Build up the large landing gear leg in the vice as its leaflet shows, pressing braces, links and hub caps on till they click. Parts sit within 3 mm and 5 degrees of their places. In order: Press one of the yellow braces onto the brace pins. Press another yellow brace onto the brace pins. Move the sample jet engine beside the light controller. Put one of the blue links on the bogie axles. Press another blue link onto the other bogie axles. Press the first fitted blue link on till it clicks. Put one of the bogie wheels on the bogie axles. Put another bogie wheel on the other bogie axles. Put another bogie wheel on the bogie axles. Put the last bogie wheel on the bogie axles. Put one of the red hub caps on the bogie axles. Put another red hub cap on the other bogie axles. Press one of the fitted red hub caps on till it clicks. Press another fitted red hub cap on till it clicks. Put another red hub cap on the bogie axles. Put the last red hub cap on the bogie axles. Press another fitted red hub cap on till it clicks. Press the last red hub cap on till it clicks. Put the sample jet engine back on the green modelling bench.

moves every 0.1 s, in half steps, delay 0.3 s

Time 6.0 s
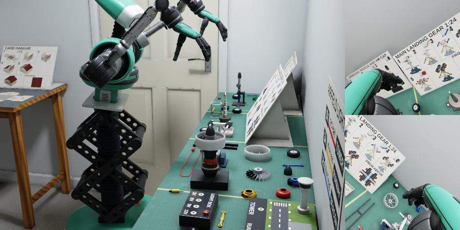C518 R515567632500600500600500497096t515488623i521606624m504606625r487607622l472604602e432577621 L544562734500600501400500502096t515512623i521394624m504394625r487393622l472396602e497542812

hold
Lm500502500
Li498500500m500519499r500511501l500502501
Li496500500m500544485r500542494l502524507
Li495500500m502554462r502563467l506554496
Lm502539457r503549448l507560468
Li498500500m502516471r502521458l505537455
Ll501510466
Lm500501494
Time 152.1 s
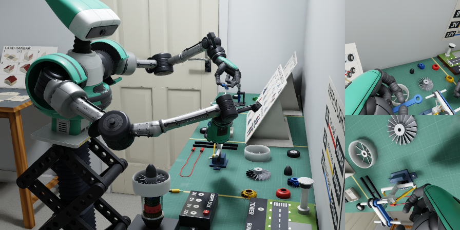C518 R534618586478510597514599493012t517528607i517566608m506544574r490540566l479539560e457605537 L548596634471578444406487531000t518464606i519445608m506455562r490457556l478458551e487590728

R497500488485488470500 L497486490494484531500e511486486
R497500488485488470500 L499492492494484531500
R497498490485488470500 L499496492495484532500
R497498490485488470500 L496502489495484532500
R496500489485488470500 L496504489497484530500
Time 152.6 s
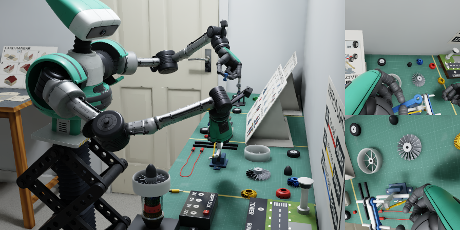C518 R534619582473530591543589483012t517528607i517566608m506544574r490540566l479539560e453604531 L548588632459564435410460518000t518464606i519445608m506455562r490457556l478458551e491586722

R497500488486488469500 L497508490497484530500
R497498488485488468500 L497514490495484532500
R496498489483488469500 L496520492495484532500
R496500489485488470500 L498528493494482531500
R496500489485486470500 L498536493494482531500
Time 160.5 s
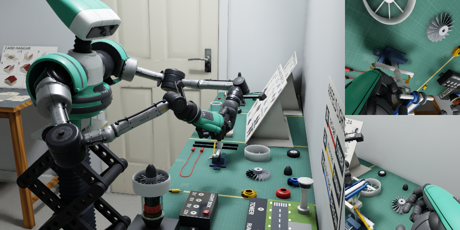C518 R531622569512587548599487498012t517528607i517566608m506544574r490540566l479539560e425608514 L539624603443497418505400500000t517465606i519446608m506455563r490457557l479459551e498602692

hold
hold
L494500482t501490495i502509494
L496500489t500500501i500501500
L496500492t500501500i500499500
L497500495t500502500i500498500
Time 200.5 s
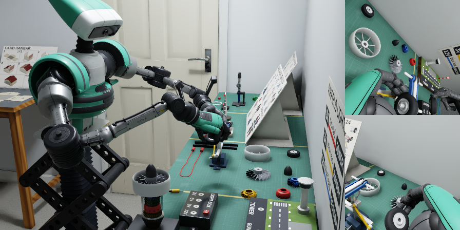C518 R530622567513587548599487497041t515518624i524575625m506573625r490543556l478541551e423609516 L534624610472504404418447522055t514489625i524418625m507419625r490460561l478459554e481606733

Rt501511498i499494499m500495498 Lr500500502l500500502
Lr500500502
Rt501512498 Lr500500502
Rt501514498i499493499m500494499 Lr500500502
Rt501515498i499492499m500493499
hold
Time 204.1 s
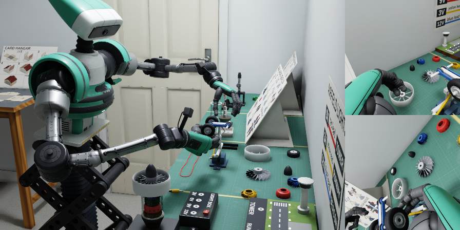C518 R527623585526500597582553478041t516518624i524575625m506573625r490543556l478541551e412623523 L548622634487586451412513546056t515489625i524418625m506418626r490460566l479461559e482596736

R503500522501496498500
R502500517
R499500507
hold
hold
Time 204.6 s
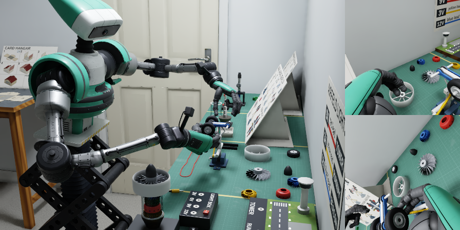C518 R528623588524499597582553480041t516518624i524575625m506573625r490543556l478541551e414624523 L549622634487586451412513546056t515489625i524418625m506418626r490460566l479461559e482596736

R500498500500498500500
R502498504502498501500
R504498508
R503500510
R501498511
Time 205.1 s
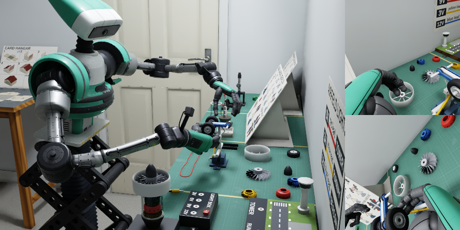C518 R528623588523499597583553481041t516518624i524575625m506573625r490543556l478541551e414624524 L548622634487586451412513546056t515489625i524418625m506418626r490460566l479461559e482596736

R501498511
R501500511
R501500511
R504500511
R504500511
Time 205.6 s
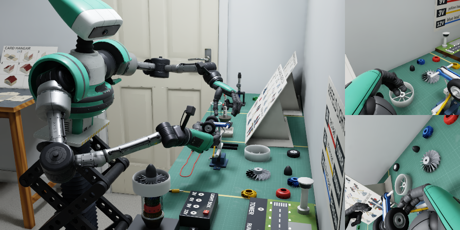C518 R528623591523499597582553481041t516518624i524575625m506573625r490543556l478541551e415625525 L548622634487586451412513546056t515489625i524418625m506418626r490460566l479461559e482596736

R503498510
R501498511
R501500511
R501500511
R503498510
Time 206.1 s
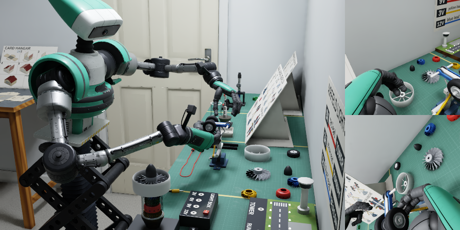C518 R529623594523499597582553481041t516518624i524575625m506573625r490543556l478541551e417625526 L548622634487586451412513546056t515489625i524418625m506418626r490460566l479461559e482596736

hold
hold
hold
Rt501512499i499494500m500495499
Rt500504500i500498500m500498500
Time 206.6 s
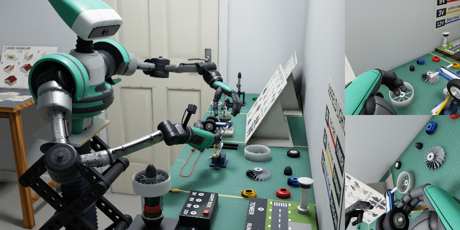C518 R530623595523499597582553481041t516518624i524575625m506573625r490543556l478541551e418626526 L548622634487586451412513546056t515489625i524418625m506418626r490460566l479461559e482596736

Rt500499500i500501500m500501500
R501500506t500499500m500501500
Rt500499500i500502500m500502500
Rt500498500i500502500m500503500
Rt500495500i500506500m500507500r500499501l500499501
Ri500505500r500499502l501498503
Rm500504500r500498506l501498505
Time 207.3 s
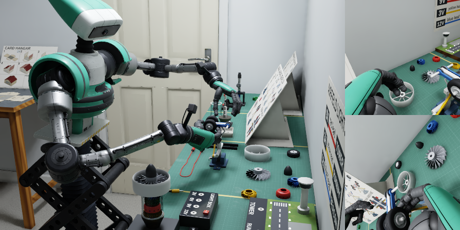C518 R530623596523499597582553481046t515515625i524577625m506575625r490543556l478541551e418626526 L549622634487586451412513546056t515489625i524418625m506418626r490460566l479461559e482596736

Rt500499500m500502500r500499504l500500504
Rl500500503
Rr500499503
Rl500500502
Rr500499503
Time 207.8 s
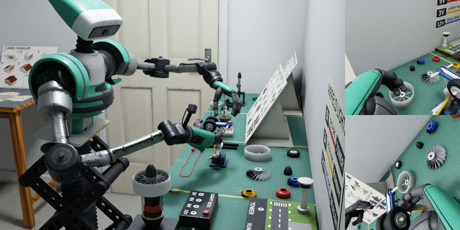C518 R530623596523499597582553481056t515511625i524582625m506582625r490541561l478540556e418626526 L549622634487586451412513546056t515489625i524418625m506418626r490460566l479461559e482596736

Rr500500502l501500502
Rl501500501
Rr500501501l501500501
R498498493r500501501 L499498502503500500500
R487494459496498499500l500499501 L494492508506500499500
R477490426488496499500 L490484513508500499500
R476482427478492496500 L488478516510500497500
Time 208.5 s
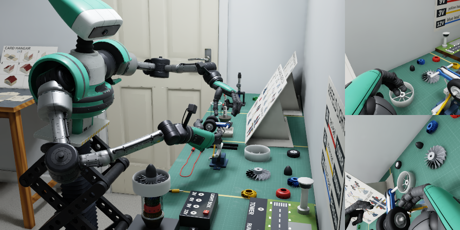C518 R530623596523499597582553481057t515511625i524582625m506582625r490540565l479540559e418626526 L549622634487586451412513546056t515489625i524418625m506418626r490460566l479461559e482596736

R480476448469488494500 L488478516511500496500
R483472464467484494500 L491478518511500496500
R485472470465484496500 L491480518510500497500
R485472473465486496500 L489480517511502499500
R486472476467486494500 L488478516511502499500e498482506
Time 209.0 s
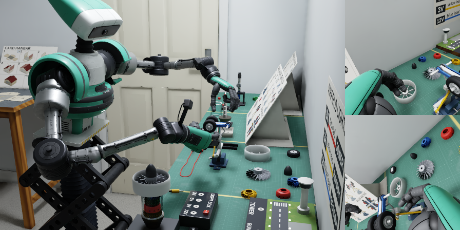C518 R525620582518513597585548478057t515511625i524582625m506582625r490540566l479539560e413619520 L546618638489590457412512547056t515489625i524418625m506418626r490460566l479461559e481593738

R486474479467486494500 L489478514510500497500e498480506
R486474479464486494500 L490480515510500497500
R485474480465486493500 L489480517511500499500
R485472480467486494500 L489478517511500496500
R485474480467486494500 L489478517511500496500
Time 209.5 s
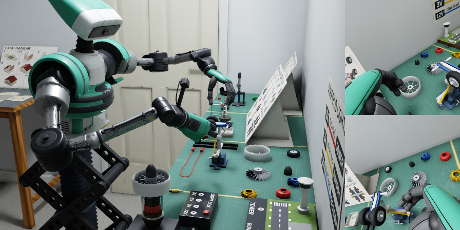C518 R520614574507543590590536476057t515511625i524582625m506582625r490540566l479539560e415610515 L544613643491594466413509548056t515489625i524418625m506418626r490460566l479461559e480589740

R485474480465486496500 L489480517511500499500
R485474480465486496500 L489480517511502499500
R485474480467486494500 L490480515510502497500
R485474480467486494500 L490480515510500497500
R484476482464486494500 L489478517510500497500
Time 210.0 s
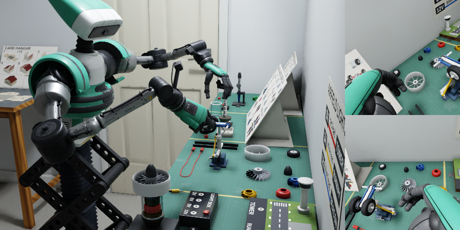C518 R516608568500569572595524478057t515511625i524582625m506582625r490540566l479539560e418603513 L541608648494597476413507549056t515489625i524418625m506418626r490460566l479461559e480586741

R484476482464486494500 L489478517512500497500
R484476482467486494500 L489480517512500497500
R484476482467486494500 L490480515510500497500
R484478482465486496500 L489480517510500497500
R484476482465486496500 L489478517510500497500
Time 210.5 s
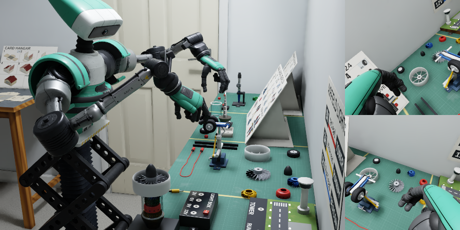C518 R512603562497589546598512484057t515511625i524582625m506582625r490540566l479539560e420597511 L538602652496599485413504550056t515489625i524418625m506418626r490460566l479461559e479583742

R484476482467486494500 L489480517511500499500
R484478482467486494500 L489480517512500497500
R485480483468488495500 L489482514510500497500
R490488490480492497500 L494488508506500499500
hold
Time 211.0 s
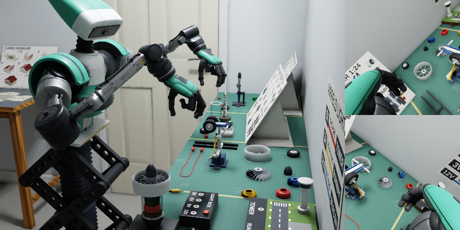C518 R507597556498599515600503494057t515511625i524582625m506582625r490540566l479539560e422592511 L536597657498600494413501550056t515489625i524418625m506418626r490460566l479461559e479581742

hold
L500500500
R500498500
hold
hold
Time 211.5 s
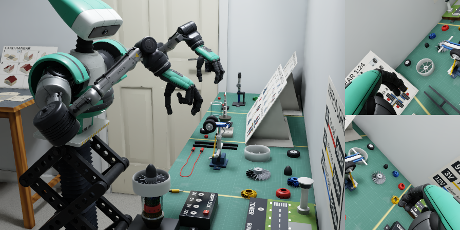C518 R505594553500600500600500500057t515511625i524582625m506582625r490540566l479539560e421590510 L534595659500600499413500550056t515489625i524418625m506418626r490460566l479461559e479580742

hold
hold
B501500497
R499498502 B503501487
B505503473
B508504459
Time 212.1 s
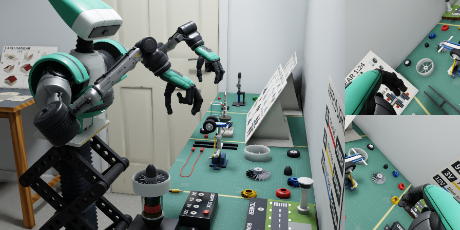C518 R505594553500600500600500500057t515511625i524582625m506582625r490540566l479539560e422590510 L534595659499600499413500550056t515489625i524418625m506418626r490460566l479461559e479580742

B511504447
B513505437
B514505430
B515505427
R500500500 B516506427
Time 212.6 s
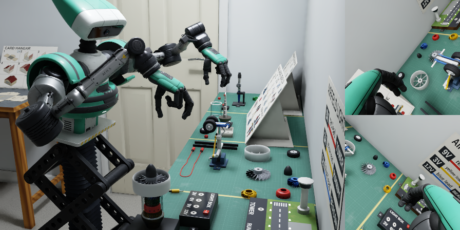C518 R497594540500600500599500486057t515511625i524582625m506582625r490540566l479539560e410590510 L541595642499600499421500562056t515489625i524418625m506418626r490460566l479461559e495580733

B515506430
B513505436
B511504445
B509504457
B506502470
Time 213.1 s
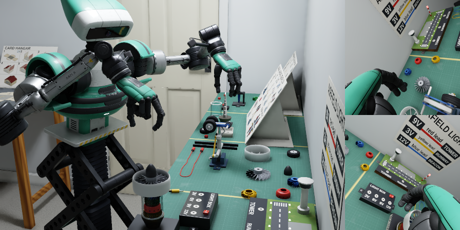C518 R477594519500600500592500460057t515511625i524582625m506582625r490540566l479539560e385590513 L546595606499600500440500580056t515489625i524418625m506418626r490460566l479461559e525580706

B503501485
hold
hold
hold
hold
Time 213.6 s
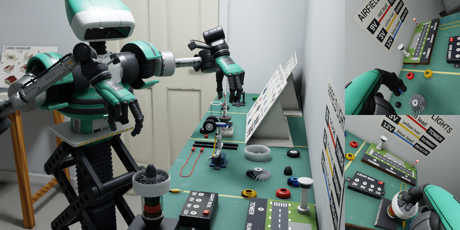C518 R466594512500600500587500450057t515511625i524582625m506582625r490540566l479539560e372590517 L545595590499600500450500587056t515489625i524418625m506418626r490460566l479461559e538580689

hold
L500490500500484500500
L499482502497468500500
L499478502497462500500
L502480501499464502500
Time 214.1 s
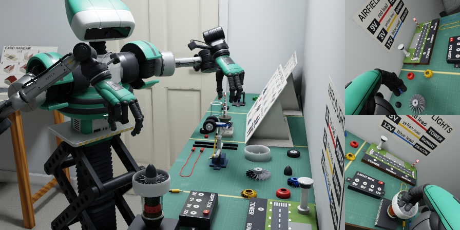C518 R466594512500600500587500450057t515511625i524582625m506582625r490540566l479539560e373590517 L545594590499600500449500586056t515489625i524418625m506418626r490460566l479461559e538580689

L508488503499464502500
L515496507498462499500
L524508511498462499500
L533518516499462502500
L544530522499462502500
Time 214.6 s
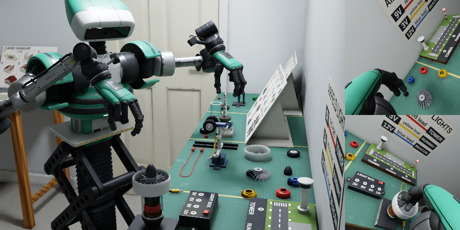C518 R466594512500600500587500450057t515511625i524582625m506582625r490540566l479539560e373590517 L546590590499600497423501564056t515489625i524418625m506418626r490460566l479461559e540578685

L551538525499464502500
L555546528498464499500
L557550527498462499500
L561552530497462500500
L562552528497462500500e496506512
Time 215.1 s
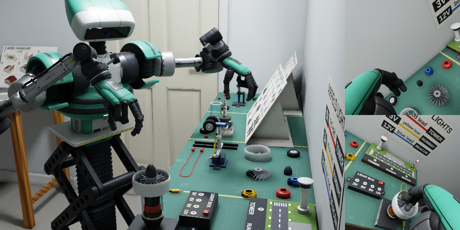C518 R466594512500600500587500450057t515511625i524582625m506582625r490540566l479539560e373590517 L557597596500600495406501533056t515489625i524418625m506418626r490460566l479461559e539580685

L562552528498462499500
L559550529500462500500
L559550529499464502500
L559552529497464500500
L561552530498462499500
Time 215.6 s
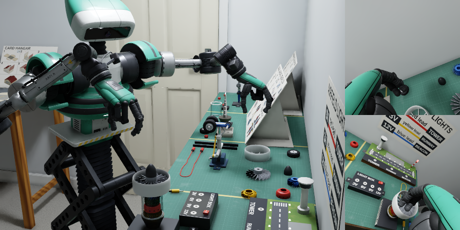C518 R466594512500600500587500450057t515511625i524582625m506582625r490540566l479539560e373590517 L573611603502600493400502498056t515489625i524418625m506418626r490460566l479461559e538583689

L561552530498462499500
L559552529497462500500
L560552527497462500500
L560550527498462499500
L559550529498464499500e506512469
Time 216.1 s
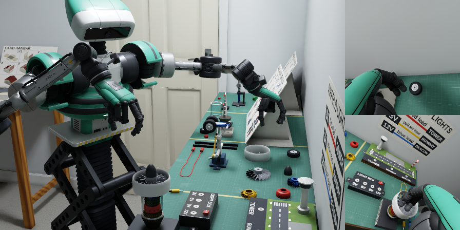C518 R466594512500600500587500450057t515511625i524582625m506582625r490540566l479539560e373590517 L589625611503600492407500464056t515489625i524418625m506418626r490460566l479461559e538587687

L559550529498464499500e506512467
L556546526497466500500e504512465
L533532516498478499500
hold
L500498500
